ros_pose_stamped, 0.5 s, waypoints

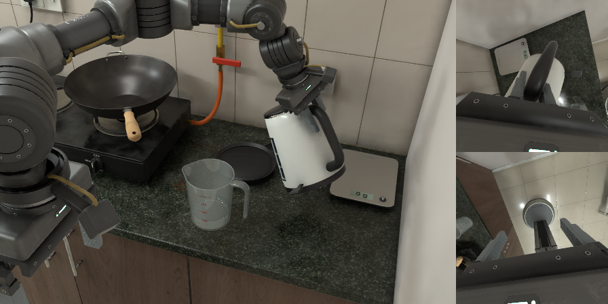R 387 31 471, 0 0 -100, 0 -100 0, 110. L 559 715 280, 44 16 -88, -42 -83 -36, 25. Camera 665 -226 893, -26 75 -60, 94 33 0
right_pose: {position: {x: 0.3875, y: 0.0310, z: 0.4709}, orientation: {x: 1.000, y: 0.000, z: 0.000, w: 0.001}}
right_gripper: {position: 0.1100}
left_pose: {position: {x: 0.5594, y: 0.7149, z: 0.2802}, orientation: {x: -0.936, y: 0.253, z: -0.200, w: 0.141}}
left_gripper: {position: 0.0246}

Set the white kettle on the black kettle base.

right_pose: {position: {x: 0.3859, y: 0.0295, z: 0.4715}, orientation: {x: 1.000, y: 0.000, z: 0.000, w: 0.000}}
left_pose: {position: {x: 0.4654, y: 0.7829, z: 0.2295}, orientation: {x: -0.921, y: 0.293, z: 0.078, w: 0.245}}
left_gripper: {position: 0.0005}
